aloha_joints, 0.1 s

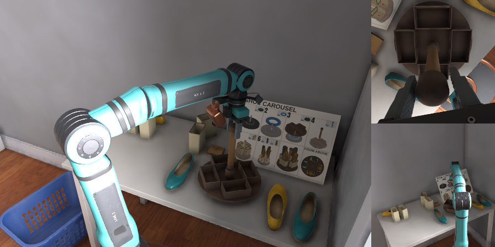R joints 44 -13 105 0 88 -167, 397 -319 270, 0 0 -100, -83 -56 0, 48. Camera -599 -334 925, 83 17 -53, 20 -98 0
[0.760, -0.224, 1.831, 0.001, 1.532, -2.922, 0.43]

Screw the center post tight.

[0.759, -0.223, 1.829, 0.001, 1.534, -2.922, 0.22]
